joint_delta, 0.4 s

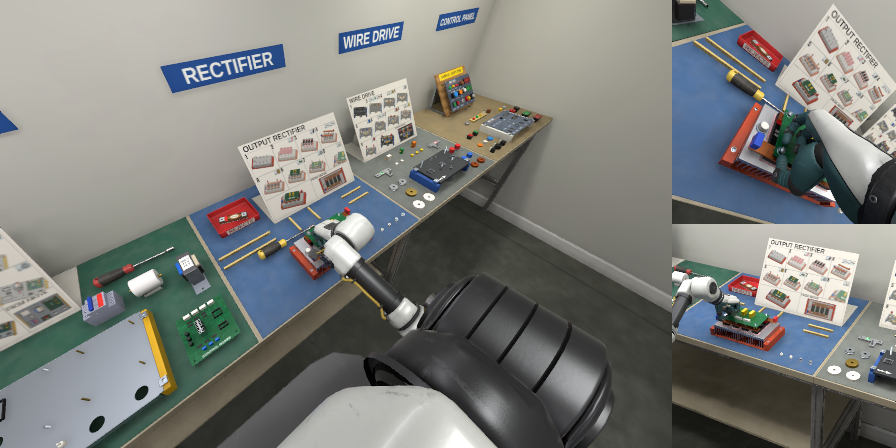R joints -7 21 119 11 -70 15, 422 -319 81, 8 -2 -100, 99 -8 8, 8, tips 17 30 106, 21 63 108, 7 44 69, -9 41 61, -21 39 55. Torso joints 447. Base. Head -40 48. Camera 50 -56 699, 51 -43 -74, -64 -77 0

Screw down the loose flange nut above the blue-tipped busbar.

R532695438976548100499t500501500i498500500m500500505r499500505l500500504 B500500500
